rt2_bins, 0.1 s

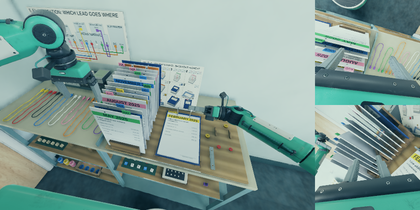R 613 -80 206, 10 99 -2, 70 -8 -71, 41. L 435 324 379, 0 0 -100, 0 100 0, 110. Base. Camera 136 13 678, 70 11 -70, 16 -99 0

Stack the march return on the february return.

0 122 139 136 127 114 127 174 128 128 128 128 128 128 0 128 128 128
